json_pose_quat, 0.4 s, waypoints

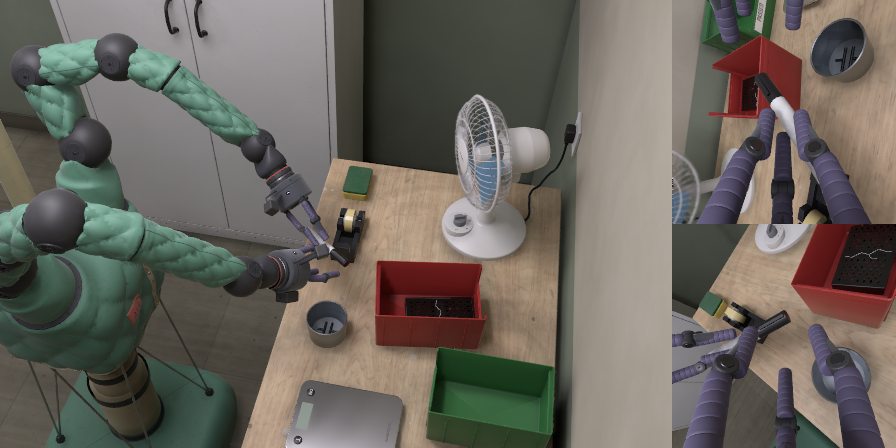R 623 18 211, 46 67 -58, 82 -57 0, 50. L 592 114 184, 67 -48 -56, -73 -54 -41, 20. Camera 887 -925 1468, -16 64 -75, 98 22 -2
{"right": {"position": [0.623, 0.018, 0.211], "rotation": [0.210, -0.789, -0.412, -0.405], "gripper": 0.050}, "left": {"position": [0.592, 0.114, 0.184], "rotation": [0.024, 0.744, -0.477, 0.468], "gripper": 0.020}}

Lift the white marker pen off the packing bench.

{"right": {"position": [0.643, 0.051, 0.183], "rotation": [0.210, -0.792, -0.403, -0.408]}, "left": {"position": [0.592, 0.113, 0.184], "rotation": [0.025, 0.743, -0.477, 0.468], "gripper": 0.000}}
